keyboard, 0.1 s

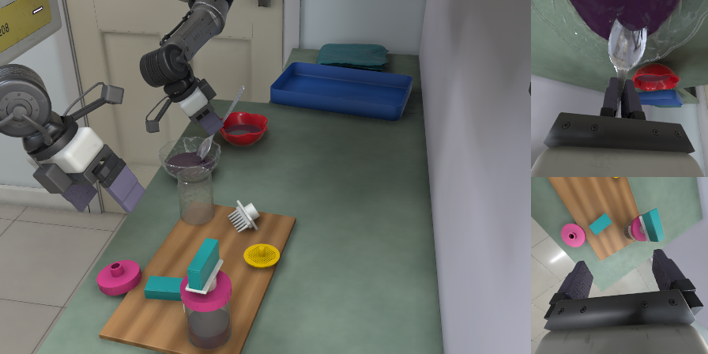R -219 443 672, 46 88 13, 79 -33 -52, 94. L -119 581 1161, 51 84 17, -33 0 94, 10. Base. Camera 690, 0 53 85, 100 1 0

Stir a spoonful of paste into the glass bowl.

L> a5 s10 x10
